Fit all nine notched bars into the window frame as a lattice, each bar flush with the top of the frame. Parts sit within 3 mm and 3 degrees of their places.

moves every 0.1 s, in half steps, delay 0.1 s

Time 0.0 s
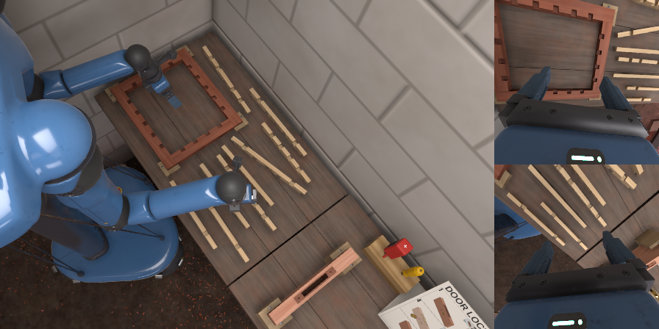C570 R518804327510599512599489507094e437771309 L463821424533594501552483416094e368770395

hold
R500500504501500497500 L500490500
R500500513505500496500 L500478500
R500502527511500490500 L500454500
R502502541514502484500 L500428500
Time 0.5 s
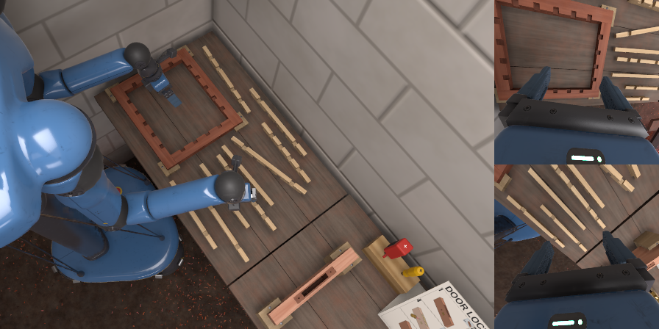C570 R518804329513598514599486506094e436771309 L463817423533594501552483416094e368770395

R500498551519502480500 L500414500
R498494559524502477500 L500416500500500500460
R494490561527504478500 L500434500500500500460
R491484560528506480500 L500456500500500500460
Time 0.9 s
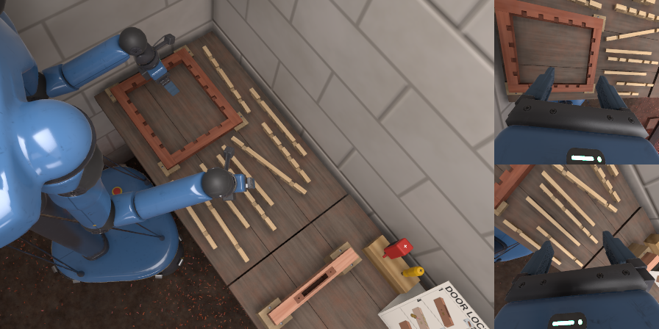C570 R518803341528592529596470501094e428770307 L463799424534594502552483416073e371770397

R489478559530506479500 L499478498498500501462
R487474555531506481500 L500492500
R484468550532506484500
R481464547533508486500 L500500500
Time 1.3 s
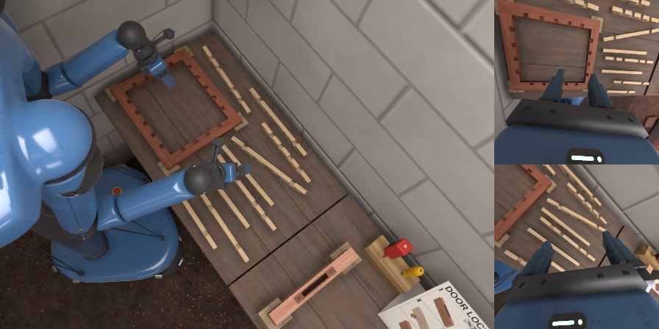C570 R516798353542578546590458489094e417768303 L462795424533594501552483416039e374771397

R480460541533510486500
R477456536534510488500
R477452531535508490500
R477450527535510490500
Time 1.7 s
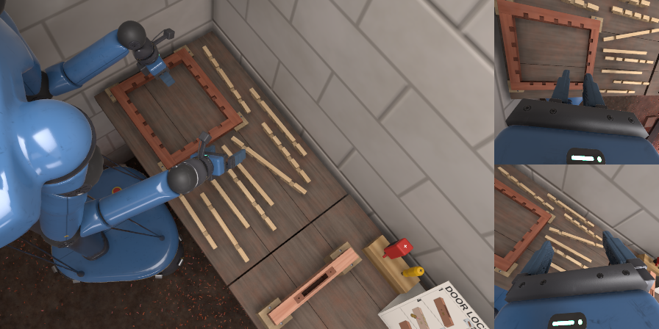C570 R511789362553560560584455471094e408765297 L463795423533594501552483416028e374771397

R477450520534510492500
R478452513530508494500
R484462508524508495500
R489474505516506497500
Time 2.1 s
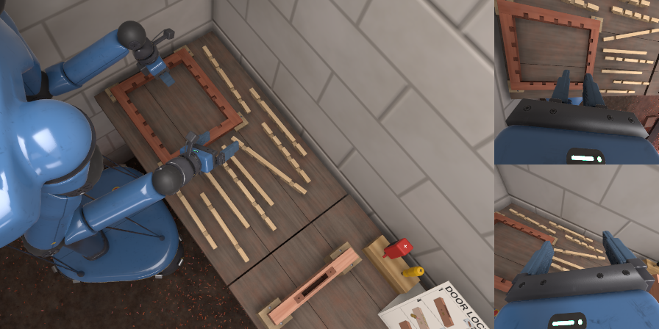C570 R506778366561541568579459455094e400761291 L462795423533594501552483416028e374771397

R495486503510502497500
R498496501504500500500
hold
hold
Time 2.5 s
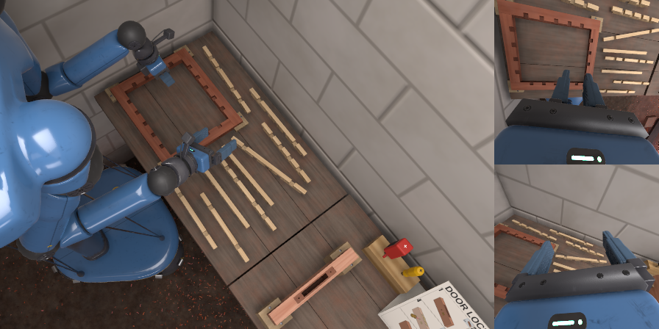C570 R505776367562536569578461450094e398759288 L463795423533594501552483416028e374771397

B500499499
B501494491
B501484477
R503500496 B501473461
L507498492503500501500 B502463448
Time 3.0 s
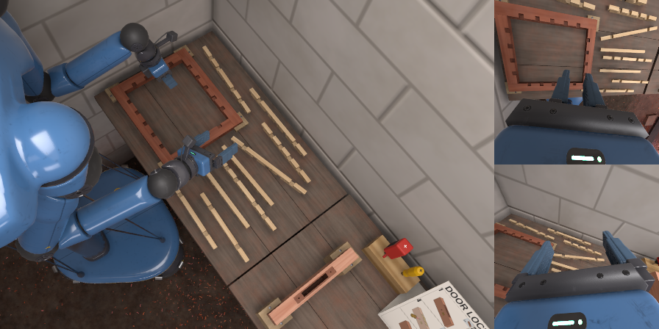C570 R507776362565536567576461448094e398759286 L466795420534594499549482415028e377770396

B502456438
B502452432
B501451430
B501453432
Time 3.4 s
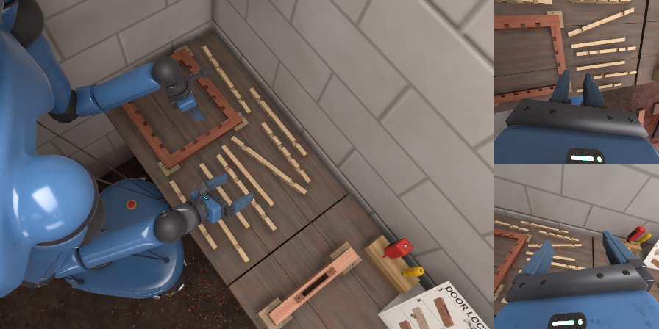C570 R520776324575537555566461435094e398759270 L490795388533594494533483407028e397771382

B501457437
B501463445
B501471456
B501480470
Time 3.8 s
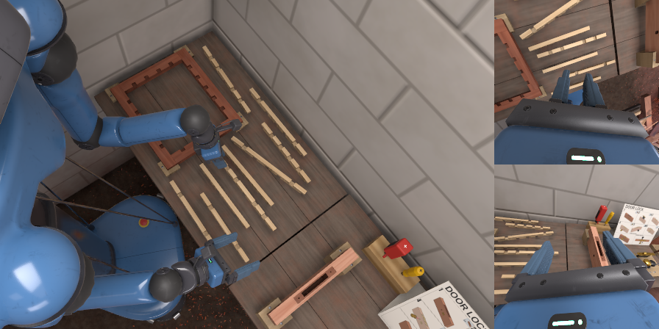C570 R524776282585536539552461424094e395759254 L508795351531594489514483402028e416771363

B501490486
hold
hold
hold
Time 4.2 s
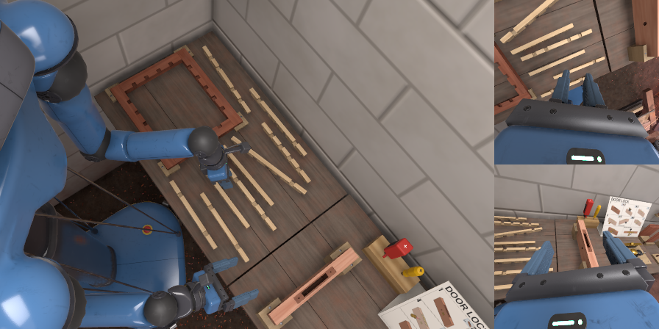C570 R524776270587536534548462421094e393759249 L511795340530594487509484402028e420771357

hold
hold
hold
hold
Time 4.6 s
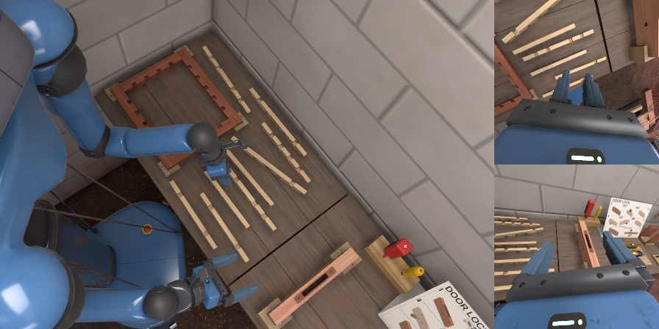C570 R524776272587536534547461421094e393759249 L511795342530594486509483402028e420771358

hold
hold
hold
R500502500 L500502500
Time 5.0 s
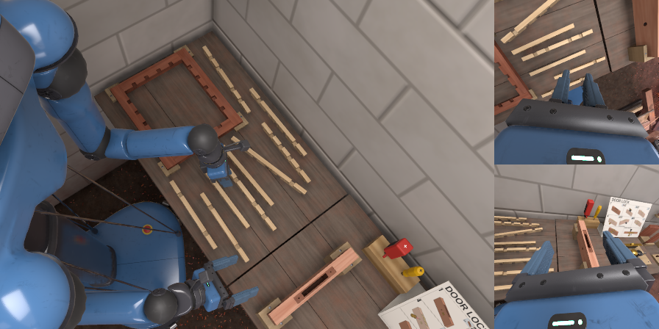C570 R524776271587536534547461421094e393759249 L511795341530594487509483402028e420771358

R501510497e500512500 L499510498e500512500
R501522497e500524500 L499522498e500524500
R500530500e500532500 L500530500e502532499
R500538500e500536500 L500538500e500536500
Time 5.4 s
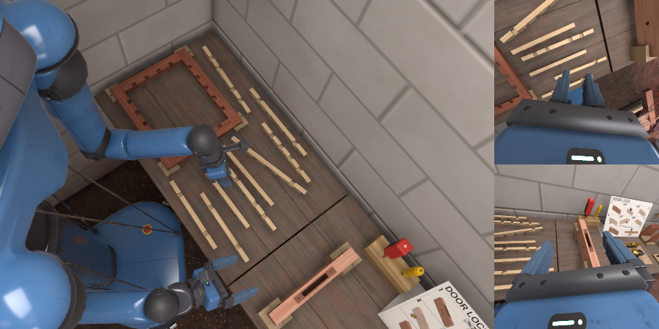C570 R524779271587536534547461421094e393762249 L511798341530594487509483402028e420773358

R499546503e500540500 L500546500e498540501
R498550501e500540500 L500550500e496542500
R500544500e500540500 L500544500e498540501
R499540498e500540500 L500540500e500540500
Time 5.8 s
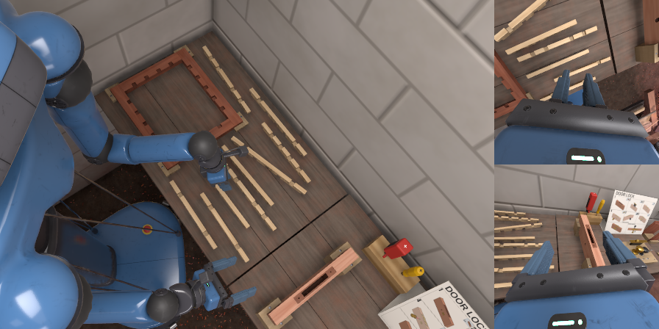C570 R524789271587536534548461421094e393770249 L511808341530594486509483402028e419782358

R500538500e500540500 L500538500e500540500
R500540500e500540500 L500540500e500540500
R500538500e500540500 L500538500e500540500
R500540500e500540500 L500540500e500540500
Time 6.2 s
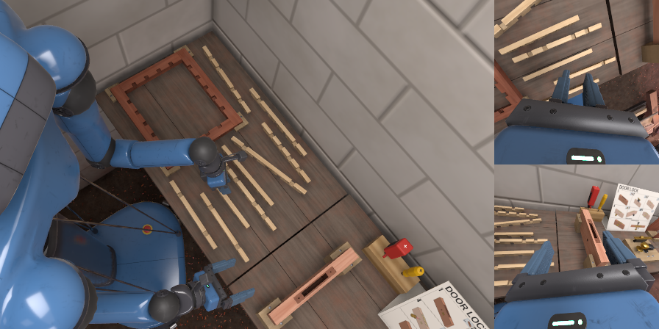C570 R524798271587536534547461421094e393779249 L511817341530594486509483402028e419790358

R500538500e500540500 L500538500e500540500
R500540500e500540500 L500540500e500540500
R500538500e500540500 L500538500e500540500
R500540500e500540500 L500540500e500540500
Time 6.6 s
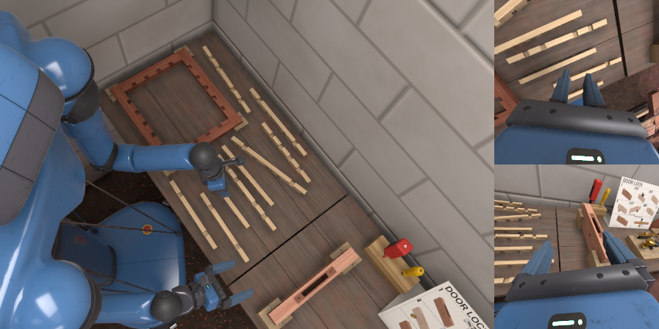C570 R524807271587536534547461421094e393788249 L511826341530594486509483402028e419799358

R500538500e500540500 L500538500e500540500
R500538500e500540500 L500538500e500540500
R500538500e500540500 L500538500e500540500
R500538500e500540500 L500538500e500540500
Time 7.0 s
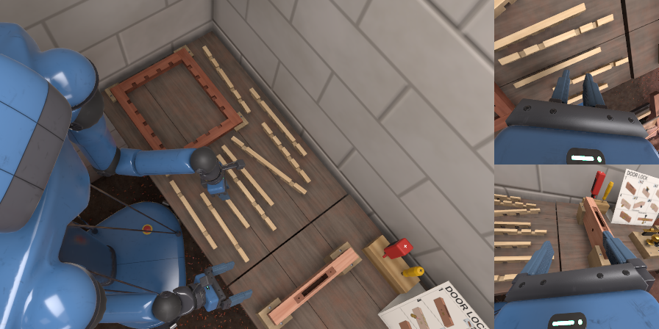C570 R524815271587536534547461421094e393797249 L511835341530594486509483402028e419808358

R500536500e500540500 L500536500e500540500
R500540500e500540500 L500540500e500540500
R500540500e500540500 L500540500e500540500
R500538500e500540500 L500538500e500540500
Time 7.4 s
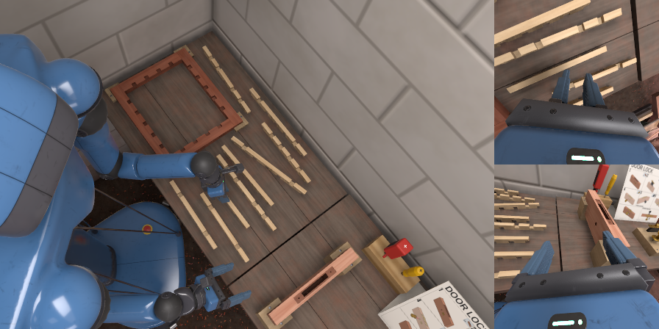C570 R524824271587536534547461421094e393806249 L511843341530594486509483402028e419817358

R500538500e500540500 L500536500e500540500
R500532500e500540500 L500532500e502540499
R500522500e500536500 L500524500e504536500
R500512500e500522500 L500514500e503522501
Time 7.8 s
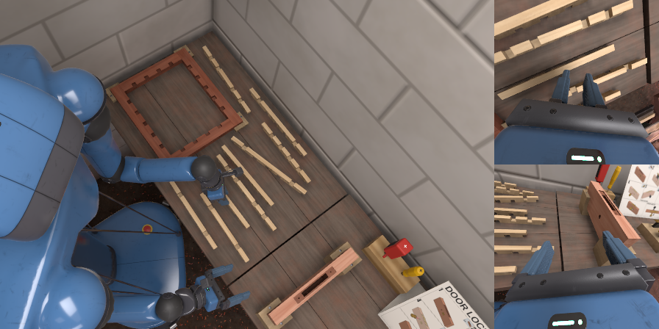C570 R524832271587536534547461421094e393815249 L511851341530594486509483402028e420826358

hold
hold
L498500501498496501500
L496500502497492504500
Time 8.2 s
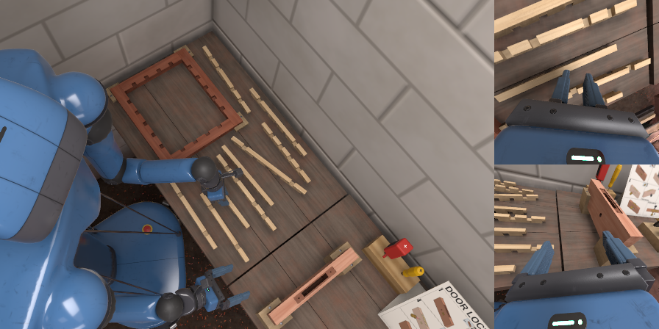C570 R524834271587536534547461421094e393817249 L511853341530594486509483402028e420829358

L496502502495484507500
L497502504493476508500
L495500504491472509500
L494500505488470508500
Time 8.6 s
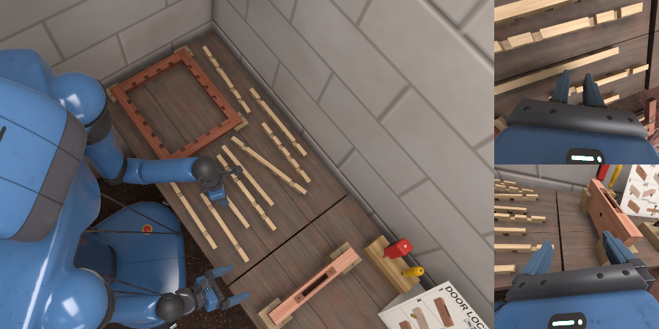C570 R524834271587536534547461421094e393817249 L511853342528595486521480404028e421829357

L494500505488468508500
L495500503488468508500
L495500503488470508500
L495502504489470510500
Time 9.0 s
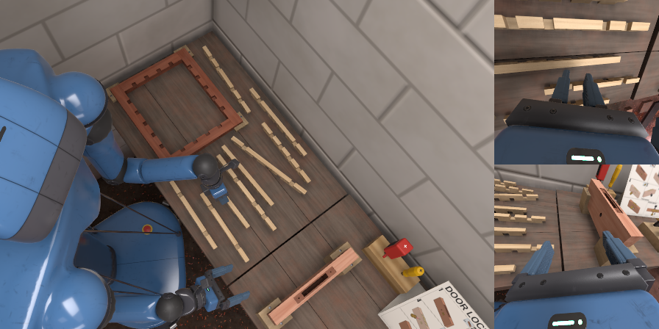C570 R524834271587536534547461421094e393817249 L509853342526595484544474414028e421829357

L495502504489470510500
L497500504490470507500
L497500504491470509500
L495500504489470510500
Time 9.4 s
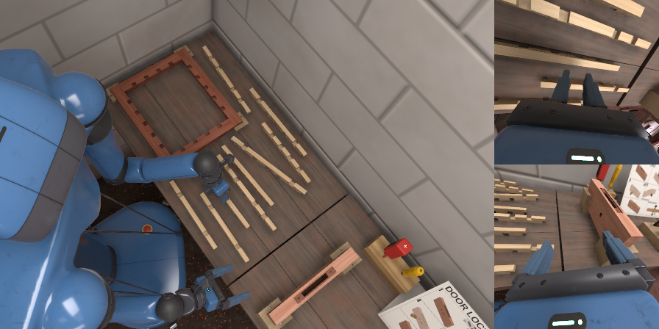C570 R524834271587536534547461421094e393817249 L509853343523596482564471429028e421829357

L497500504488470508500
L496498502490470507500
L496500502491470509500
L497500504489470510500
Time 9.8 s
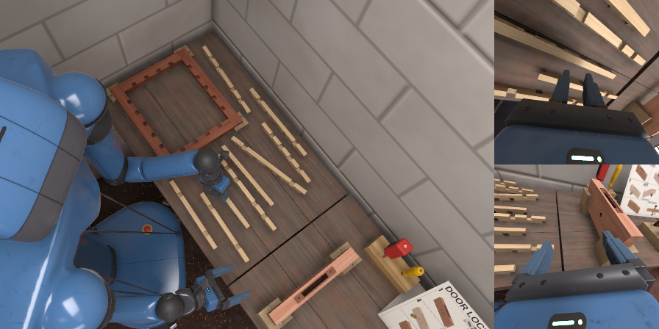C570 R524834271587536534547461421094e393817249 L508853344522595479581471449028e422829357

L497500504489470510500
L499500503491470509500
L499500503491470509500
L500498504489470510500
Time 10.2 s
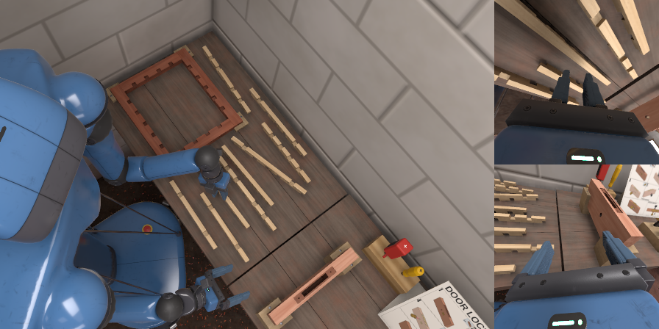C570 R524834271587536534547461421094e393817249 L507853345520595477592474471028e422829357

L502498504489470510500
L502500504490470512500
L501500502490468512500
L502500504489468510500
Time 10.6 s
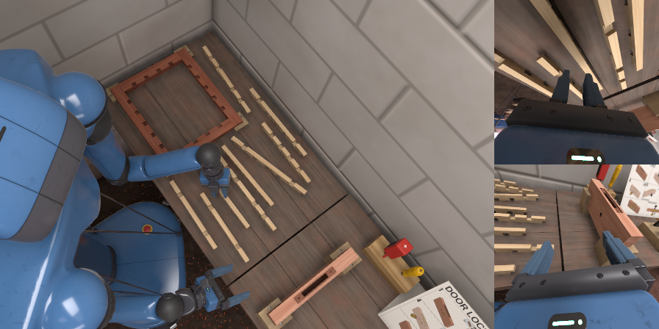C570 R524834271587536534547461421094e393817249 L507853345518595474598480495028e423829357

L502500504491468509500
L502500504492468511500
L504498503490468512500
L506498504488468512500
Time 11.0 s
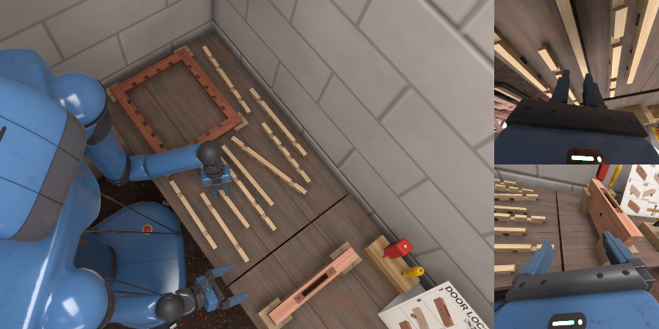C570 R524834271587536534547461421094e393817249 L508853346517594471597488521028e424829357

L507500505490466512500
L507500505490466512500
L506500504490468512500
L509500505490468512500
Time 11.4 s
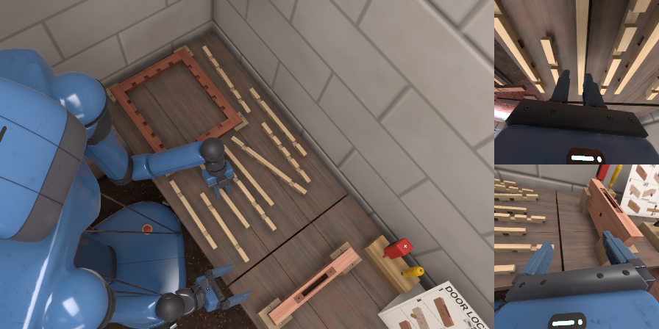C570 R524834271587536534547461421094e393817249 L509853347517593468589500546028e426829358

L510498506490466512500
L510498506490466512500
L512500505490468512500
L512500505490468512500
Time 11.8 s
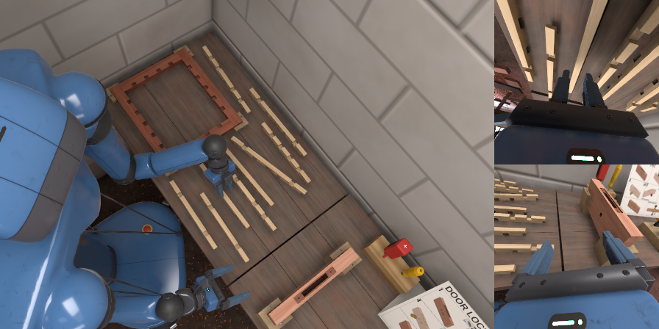C570 R524834271587536534547461421094e393817249 L511853348517592465574512566028e428828358

L512498505491468513500
L514500506491468513500
L515500508490468512500
L515498508490468512500
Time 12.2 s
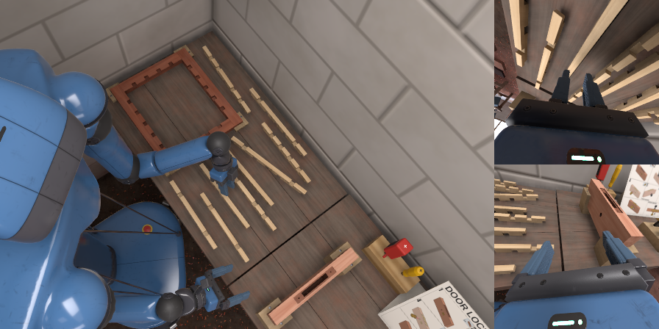C570 R524834271587536534547461421094e393817249 L514853350517591463554523581028e431828359

L515498508490468512500
L515500508490470512500
L517500507490470512500
L517498507490470512500
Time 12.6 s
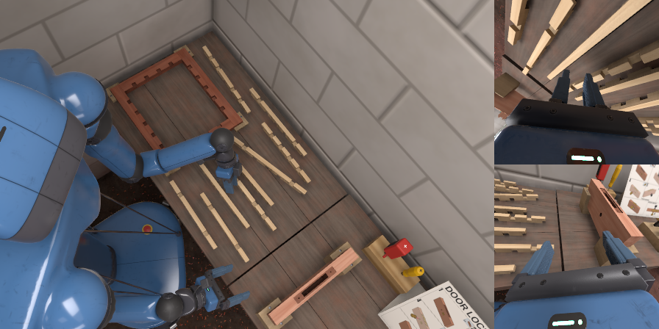C570 R524834271587536534547461421094e393817249 L518853351518590460530534589028e434828359

L518498509490472512500
L518500509491472513500
L518500509490472512500
L519498511490472512500
